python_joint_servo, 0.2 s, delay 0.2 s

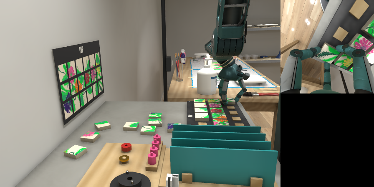R joints 88 20 69 -39 -91 -88, 29 -408 31, 1 1 -100, 100 1 1, 50, tips 0 -29 150, 31 18 152, -30 17 152. Torso joints 838. Base. Camera 208 659 366, 19 -94 -27, -98 -19 -5
arm.servo_j([1.528, 0.345, 1.206, -0.687, -1.583, -1.539])
arm.gripper.move(0.050)
arm.move_thumb(0.000, -0.029, 0.150)
arm.move_index(0.031, 0.018, 0.152)
arm.move_middle(-0.030, 0.017, 0.152)
torso.move(0.838)
base.move(0.000, 0.000, 0.000)

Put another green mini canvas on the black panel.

arm.servo_j([1.529, 0.343, 1.197, -0.687, -1.573, -1.532])
arm.gripper.move(0.035)
arm.move_thumb(0.000, -0.024, 0.149)
arm.move_index(0.013, 0.012, 0.146)
arm.move_middle(-0.012, 0.010, 0.146)
